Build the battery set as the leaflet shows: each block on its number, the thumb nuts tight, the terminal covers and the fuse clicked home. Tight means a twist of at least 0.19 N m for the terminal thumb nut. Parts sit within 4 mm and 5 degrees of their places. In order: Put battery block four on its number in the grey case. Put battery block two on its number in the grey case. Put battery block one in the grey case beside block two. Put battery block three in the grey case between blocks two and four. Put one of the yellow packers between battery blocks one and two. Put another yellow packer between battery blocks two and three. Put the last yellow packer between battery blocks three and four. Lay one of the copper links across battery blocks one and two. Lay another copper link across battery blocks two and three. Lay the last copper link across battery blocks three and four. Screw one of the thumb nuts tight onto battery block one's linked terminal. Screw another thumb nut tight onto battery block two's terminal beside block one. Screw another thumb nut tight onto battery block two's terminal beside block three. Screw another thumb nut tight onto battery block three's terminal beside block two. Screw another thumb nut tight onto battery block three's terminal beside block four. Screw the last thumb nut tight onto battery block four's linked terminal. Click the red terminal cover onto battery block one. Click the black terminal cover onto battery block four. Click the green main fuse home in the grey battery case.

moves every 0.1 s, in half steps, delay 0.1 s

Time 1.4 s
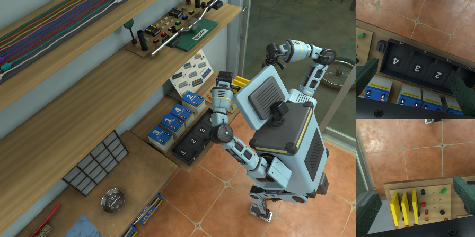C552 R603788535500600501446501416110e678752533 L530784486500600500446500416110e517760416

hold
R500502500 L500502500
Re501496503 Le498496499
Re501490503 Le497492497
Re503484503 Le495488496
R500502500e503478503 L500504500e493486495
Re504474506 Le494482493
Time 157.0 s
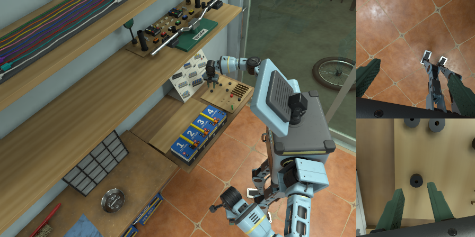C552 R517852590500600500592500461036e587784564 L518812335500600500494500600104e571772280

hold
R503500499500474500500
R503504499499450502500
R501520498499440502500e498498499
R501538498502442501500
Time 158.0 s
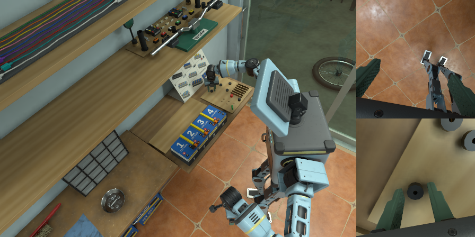C552 R517863590500600500600500508036e586786564 L518812335500600500494500600104e571772280

hold
hold
R500496500
R500476500
R500456500
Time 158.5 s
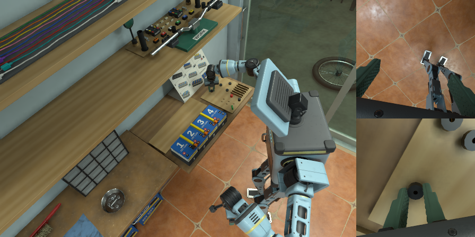C552 R517862590500600500600500508023e586786564 L518812335500600500494500600104e571772280

R502450501
R502454501
R500472500
hold
hold
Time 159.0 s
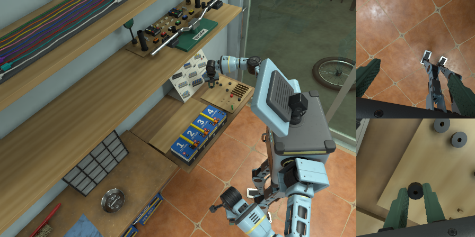C552 R517851590500600500600500508023e588783565 L518812335500600500494500600104e571772280

R500500500
hold
R497490490500496500500
R493472474500488500500
R489454452500476500500
R485442431500468500500
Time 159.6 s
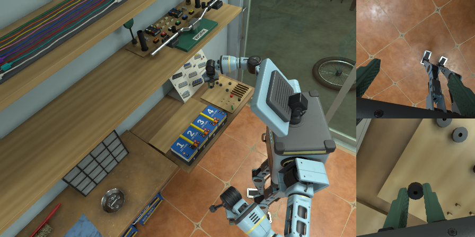C552 R516847586500600500599500514023e589782565 L518812335500600500494500600104e571772280

R480438416500462500500
R479446409500458500500
R477460402498454499500e481486494
R475472397498452499500
R475482397500452500500
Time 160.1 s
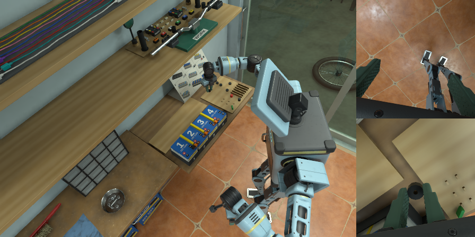C552 R510833562500600500586500551023e587779565 L518812335500600500494500600104e571772280

R475492397500450500500
R474496394500450500500
R474500394500452500500e448498479
R474502394498450499500e445496476
R475500397498450499500e443498470
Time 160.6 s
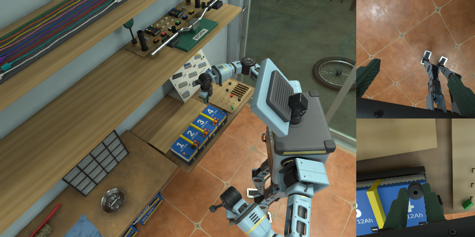C552 R502832533500600500553500585023e576779560 L518812335500600500494500600104e571772280

R474498394500450500500
R474498394500452500500
R474502394500452500500
R475502397499452502500
R476500395499450502500e440496445
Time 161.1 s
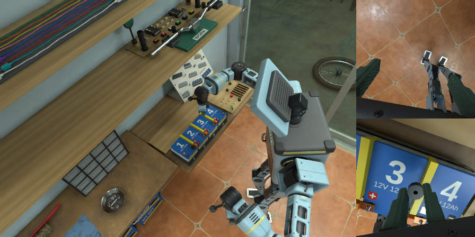C552 R495832504500600500509500600023e559779550 L518812335500600500494500600104e571772280

R474498394500450500500e439494438
R473498396500452500500e441498433
R473502396500452500500e445500428
R473500396499452502500e449498423
R475502397499452502500e452500420
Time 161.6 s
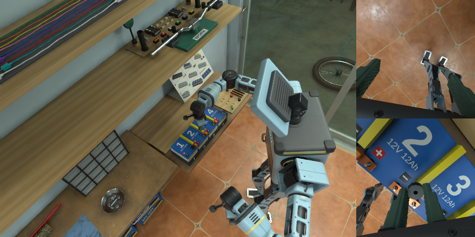C552 R488832475500600500462500593023e542778532 L518812335500600500494500600104e571772280

R479508409500458500500e461504426
R484516433500468500500e473508444
R491516459499480502500
R497510486
hold
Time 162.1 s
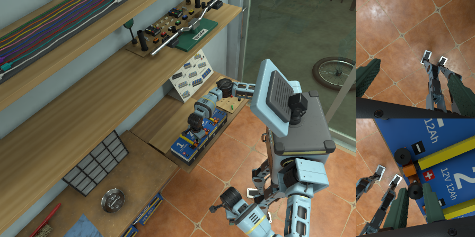C552 R483835456500600500436500577023e533779515 L518812335500600500494500600104e571772280

R499500502
hold
R500506500
R500514500
R497520501
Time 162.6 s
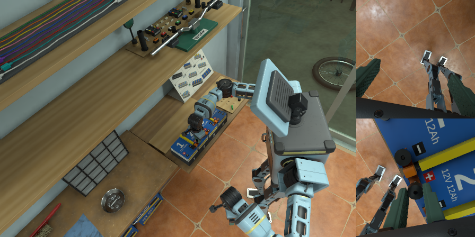C552 R483835456499600500436500577023e533780515 L518812335500600500494500600104e571772280

R497520501
R500516500
hold
hold
hold
R500504500500548500500
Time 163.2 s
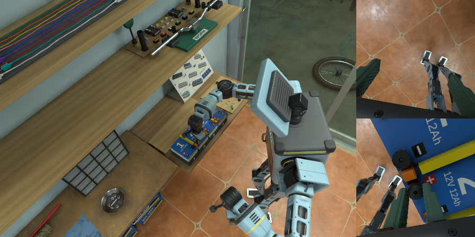C552 R483839456499600500436500577023e533782515 L518812335500600500494500600104e571772280

R500504500500598500500
R500504500500616500500e500502500
R500504500498620499500
R500504500498620499500
R500504500500618500500e500502500
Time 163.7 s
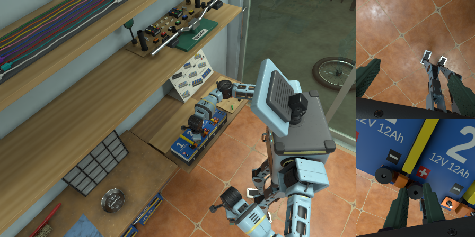C552 R483839456499600500511500599023e533783515 L518812335500600500494500600104e571772280

R500504500498620499500
R500504500498620499500
R499504502498620499500
R499504502498618499500e501502498
R500504500500620500500
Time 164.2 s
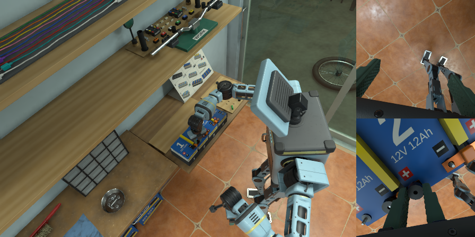C552 R483839456499600500594501534023e533784515 L518812335500600500494500600104e571772280

R500504500500618500500
R500502500498618499500
R500502500498618499500e499504502
R500502500499618497500
R500502500499620497500
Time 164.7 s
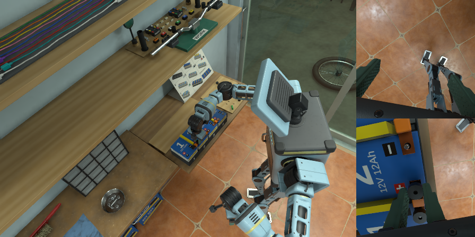C552 R483839456499600500572500431023e534785514 L518812335500600500494500600104e571772280

R500502500500618500500
R500502500500618500500e500502500
R500502500498618499500
R500502500498618499500
R500502500498618499500
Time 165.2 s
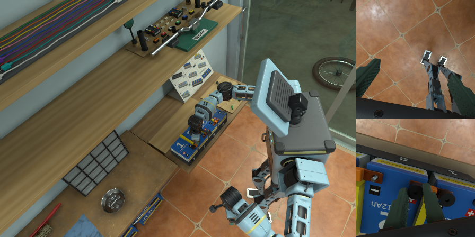C552 R483839456499600500469500405022e533787514 L518812335500600500494500600104e571772280

R500502500498618499500e501506498
R500502500498618499500
R500502500500616500500
R500502500500618500500e500508500
R500502500500610500500
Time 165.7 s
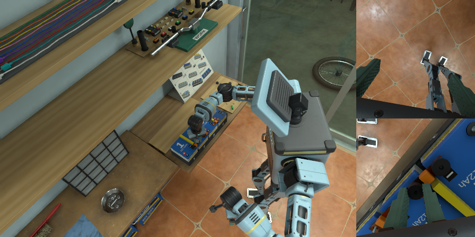C552 R483839456500600500401500486022e534789514 L518812335500600500494500600104e571772280

R500502500500568500500
R500502500500524500500
hold
hold
R500502500500500500510
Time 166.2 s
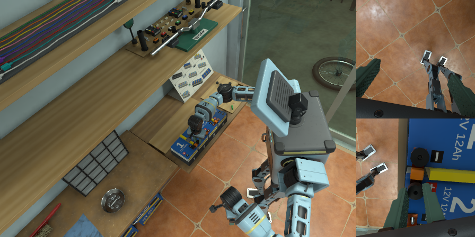C552 R483839456500600500408500538022e534790514 L518812335500600500494500600104e571772280

R500502500500500500508
hold
hold
R498498499500490500500
R498498499500452500500
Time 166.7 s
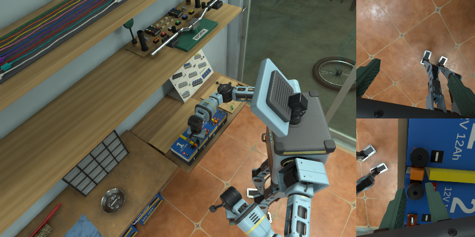C552 R483839457500600500408500539030e534790514 L518812335500600500494500600104e571772280

R501500498500410500500
R500500500500390500500e500488504
R500500500500388500500
R500498500500386500500
R502500501500386500500e501490503
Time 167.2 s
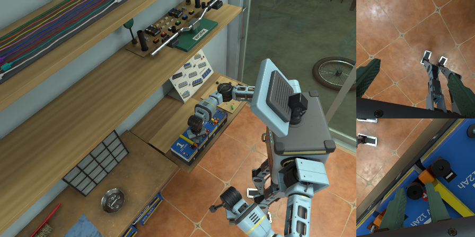C552 R483839456500600500407500463030e533788514 L518812335500600500494500600104e571772280

R500500500500388500500
R500500500500386500500
R500502500500386500500
R499500502500388500500e498490504
R500500500500386500500
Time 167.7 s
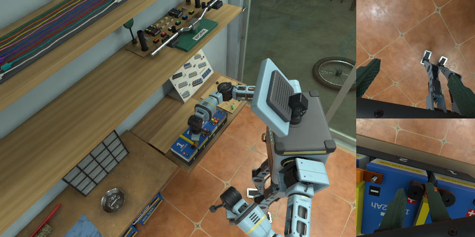C552 R483839456500600500489500401030e534787514 L518812335500600500494500600104e571772280

R500500500499386502500
R500500500499386502500
R500500500502388501500e500490500
R500500500502386501500
R500498500500388500500
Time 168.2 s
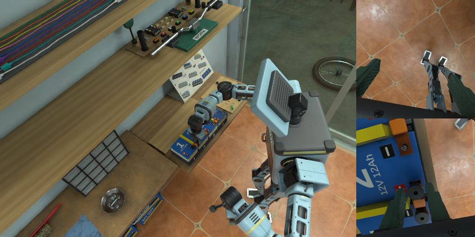C552 R483839456500600500582500443030e533785514 L518812335500600500494500600104e571772280

R500502500500388500500
R500502500500386500500e500492500
R500500500502386501500
R500498500501388503500
R500502500500386500500
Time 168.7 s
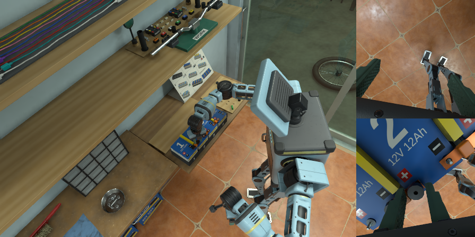C552 R483839456500600500590500544030e533783514 L518812335500600500494500600104e571772280

R499500502500394500500e500494500
R500500500500434500500
R500498500500476500470
hold
R500500500
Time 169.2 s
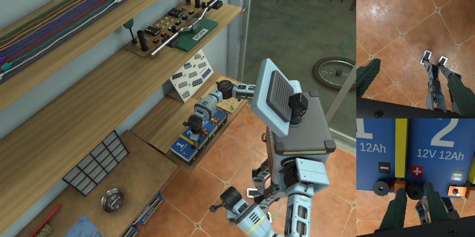C552 R483839456500600500538500593023e533783514 L518812335500600500494500600104e571772280

hold
hold
hold
R500500500500546500500
R500500500500592500500
R500500500500608500500e499500502
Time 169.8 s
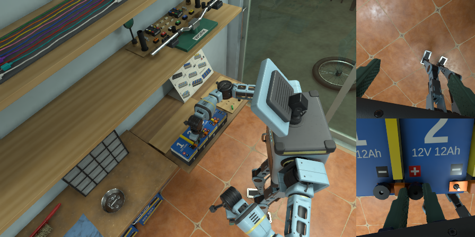C552 R483839456500600500559500581022e533783514 L518812335500600500494500600104e571772280

R500500500500606500500
R500500500500608500500
R500500500500610500500
R500500500500608500500e500502500
R500500500498606499500
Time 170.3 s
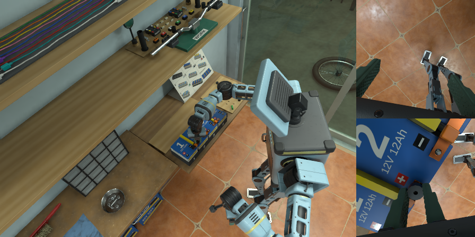C552 R483839456500600500600500492022e533785514 L518812335500600500494500600104e571772280

R500500500498608499500
R500500500500610500500e501502498
R498500499500610500500
R498500499498608499500
R498500499498608499500
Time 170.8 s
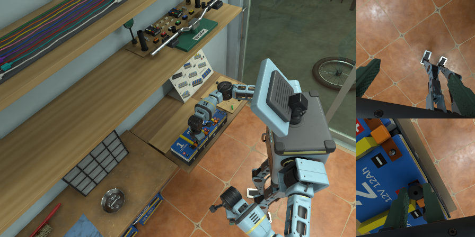C552 R483839456500600500546500411022e533785514 L518812335500600500494500600104e571772280

R498500499498608499500e500502500
R498500499498610499500
R500500500498610499500
R498500499498608499500
R498500499500606500500e500502500
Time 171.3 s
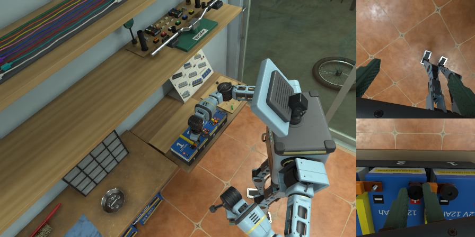C552 R483839456500600500447500415022e533787514 L518812335500600500494500600104e571772280

R498500499500606500500
R500500500499608502500
R500498500499610502500
R500498500498600499500e502504501
R500498500498564499500
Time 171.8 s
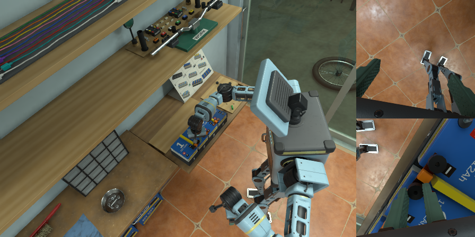C552 R483839456500600500400500500022e534789514 L518812335500600500494500600104e571772280

hold
hold
R500498500500500500500
R500498500500500500510
R500498500500500500508
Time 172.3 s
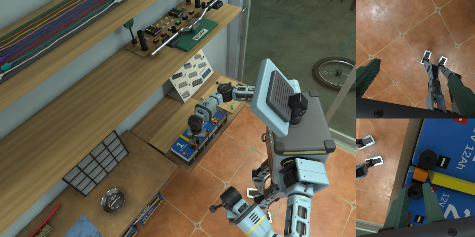C552 R483839456500600500402500518023e534789514 L518812335500600500494500600104e571772280

R500500500
hold
R500502500500492500500
R500500500500452500500
R500500500502410501500
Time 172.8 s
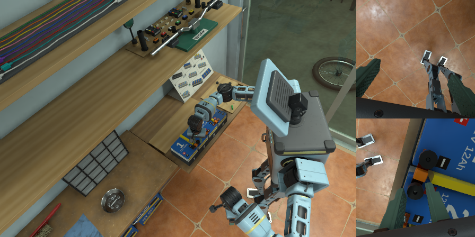C552 R483839456500600499401500511030e534789514 L518812335500600500494500600104e571772280

R500500500501390503500e499490502
R500500500499386502500
R500500500500388500500
R500502500500388500500e498490499
R500500500500388500500
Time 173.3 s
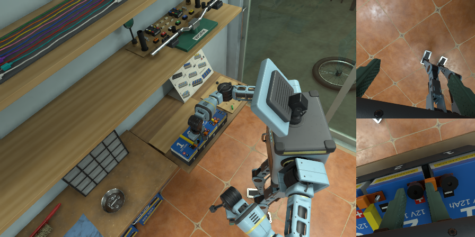C552 R483839456499600500439499420030e534788514 L518812335500600500494500600104e571772280

R499498502502388501500
R502500501502386501500
R500500500500386500500e499492502
R500500500500386500500
R500500500500386500500
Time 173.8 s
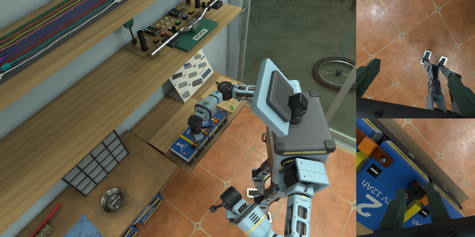C552 R483839456500600499540500408030e533786514 L518812335500600500494500600104e571772280

R500500500502386501500
R500500500502388501500e500490500
R500500500500388500500
R500498500500386500500
R500502500500386500500
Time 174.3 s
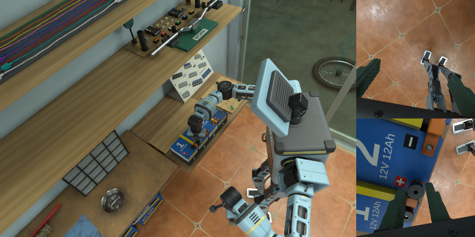C552 R483839456500600500600500491030e533784514 L518812335500600500494500600104e571772280

R500500500500386500500e499492502
R500500500500386500500
R500500500499388502500
R500498500499388502500e502494501
R499498502501394503500
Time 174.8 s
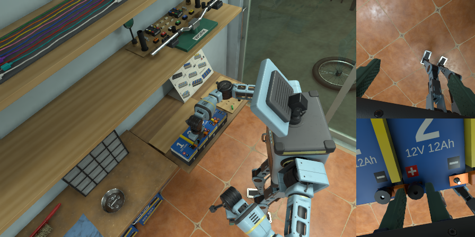C552 R483839456500600499555501583030e533784515 L518812335500600500494500600104e571772280

R500500500502434501500
R500504500501478498470
hold
R500498500
hold
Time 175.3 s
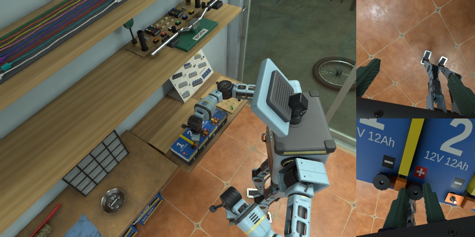C552 R483839456500600500518500598023e533783514 L518812335500600500494500600104e571772280

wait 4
R502498501
hold
hold
R502498501500546500500
R502498501500590500500e499498502
R502496501500608500500
R502496501500610500500
